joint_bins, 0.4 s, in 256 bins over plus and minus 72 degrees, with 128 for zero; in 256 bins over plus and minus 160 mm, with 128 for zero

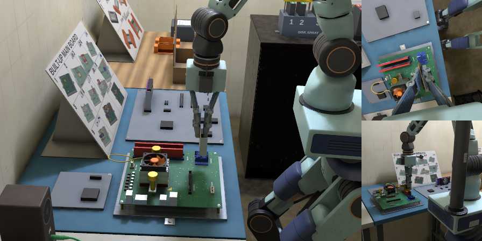R joints -1 14 26 126 -10 42 -60, 369 154 128, 1 -1 -100, -100 -6 -1, 6. Torso joints 335. Base. Camera 344 1208 727, 7 -88 -48, -100 -9 3

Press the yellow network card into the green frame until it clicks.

106 136 131 122 121 128 158 0 128 128 128 128
